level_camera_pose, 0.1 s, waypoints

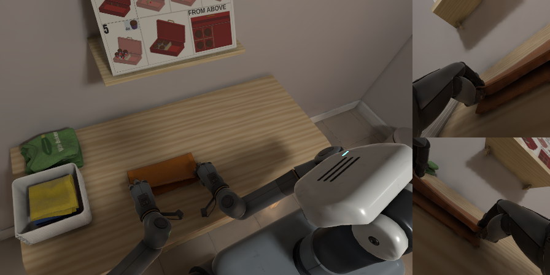R 59 954 507, -28 82 49, -39 -57 73, 0, tips 13 38 124, 24 50 125, 6 53 127, -13 47 121. L -144 953 431, -28 82 49, 40 57 -72, 0, tips 16 -45 121, 24 -56 125, 6 -55 123, -13 -51 121. Base. Camera 1757, 8 81 58, 100 -10 0
R515738377472582549461443573000t500500500i500500500m500500500r500500500 L464738358472582549540557428000t500500500i500500500m500500500r500500500 B500500500

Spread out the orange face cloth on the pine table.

R515739377472582549461443573000t509541479i498477489m500485492 L464738358472583548540556427000t505473485i498521490m500507497r500499500
